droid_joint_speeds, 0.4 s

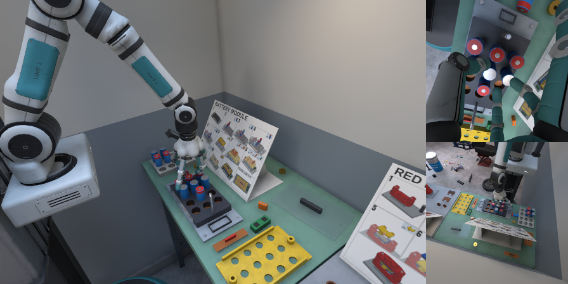R joints 7 24 126 18 32 8, 473 -11 135, 0 17 -99, 86 -51 -9, 44, tips 0 -30 146, 105 -34 135, 18 24 147, -17 24 146, -105 -34 136. Torso joints 801. Base. Camera 234 -721 656, 38 78 -49, 87 -48 -10

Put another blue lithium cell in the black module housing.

[-0.64, -0.01, -0.02, -0.24, -0.10, 1.03, 0.71, 0.000, -0.003, 0.001, 0.009, -0.002, -0.009, 0.000, 0.000, 0.000, 0.000, 0.000, 0.000, -0.013, -0.004, -0.013, 0.000, 0.000, 0.000, 0.000]
